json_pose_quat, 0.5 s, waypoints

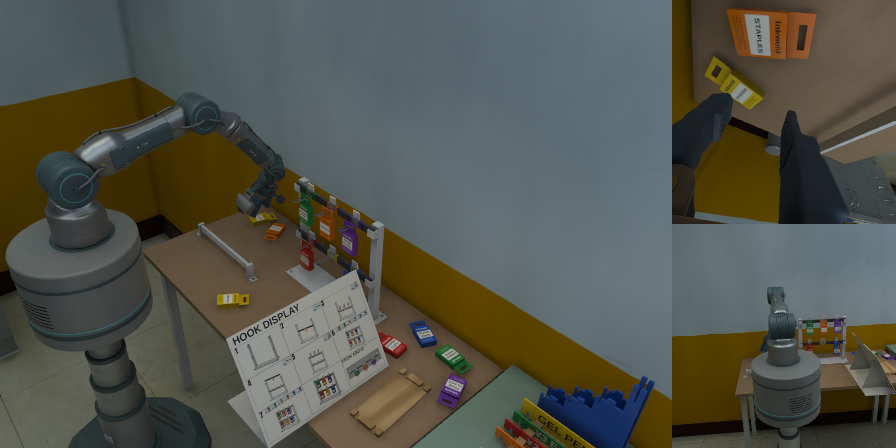R 670 -98 102, 2 44 -90, -100 6 1, 62. Base. Camera -760 -1264 1240, 73 41 -55, 50 -87 1
{"arm": {"position": [0.670, -0.098, 0.102], "rotation": [0.163, -0.665, 0.711, 0.158], "gripper": 0.062}, "base": [0.000, 0.000, 0.000]}

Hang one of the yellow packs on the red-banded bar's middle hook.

{"arm": {"position": [0.717, -0.084, 0.093], "rotation": [0.062, -0.894, 0.441, 0.044]}}
